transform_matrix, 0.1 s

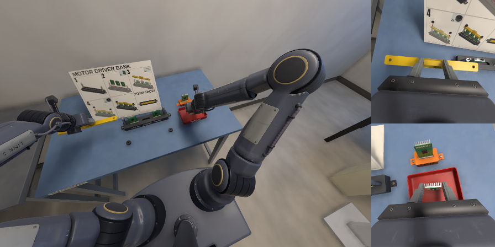R 498 -239 64, 57 -6 -82, -10 -100 0, 47. L 512 305 160, 58 0 -82, 0 -100 0, 49. Base. Camera 39 -24 646, 52 -19 -83, -35 -94 0
right matrix: 0.818 -0.099 0.567 0.498 -0.080 -0.995 -0.058 -0.239 0.570 0.002 -0.822 0.064; gripper: 0.047
left matrix: 0.818 -0.004 0.575 0.512 -0.003 -1.000 -0.002 0.305 0.575 -0.001 -0.818 0.160; gripper: 0.049
base: 0.000 0.000 0.000

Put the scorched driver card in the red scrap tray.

right matrix: 0.817 -0.099 0.568 0.498 -0.085 -0.995 -0.051 -0.239 0.571 -0.006 -0.821 0.063; gripper: 0.062
left matrix: 0.817 -0.003 0.576 0.512 -0.004 -1.000 -0.001 0.305 0.576 -0.001 -0.818 0.160; gripper: 0.040
